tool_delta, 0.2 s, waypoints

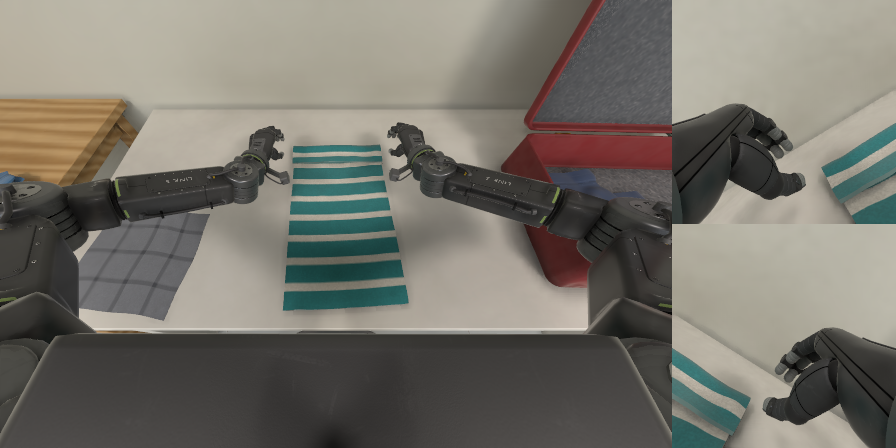R 153 451 514, -26 75 61, -3 -64 77, 27, tips 13 20 104, 18 59 106, 3 59 105, -11 59 102, -23 61 92. L -151 451 502, 20 75 63, 3 64 -77, 26, tips 13 -20 105, 18 -59 105, 3 -59 105, -11 -59 102, -23 -61 91. Base. Head 0 60. Camera 1284, 0 87 50, 100 0 0

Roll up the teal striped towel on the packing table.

R502505495505499501501t500500500i500501500m500500500l500500500 L502495495495500499501t500501500i500500500m500500500r500500500l500500500 E500500
